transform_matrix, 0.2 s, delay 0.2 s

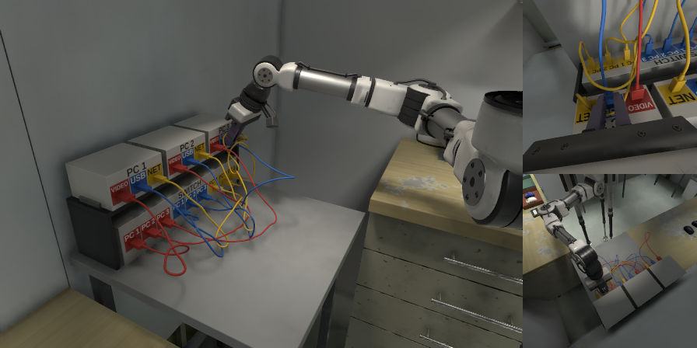R 888 -154 176, 48 10 -87, -19 98 0, 15. Base. Camera 250 507 502, 56 -71 -43, -77 -63 3
matrix: -0.855 -0.192 0.482 0.888 -0.165 0.981 0.097 -0.154 -0.492 0.003 -0.871 0.176; gripper: 0.015
base: 0.000 0.000 0.000

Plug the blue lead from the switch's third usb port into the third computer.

matrix: -0.850 -0.192 0.491 0.892 -0.165 0.981 0.098 -0.153 -0.501 0.002 -0.865 0.176; gripper: 0.027
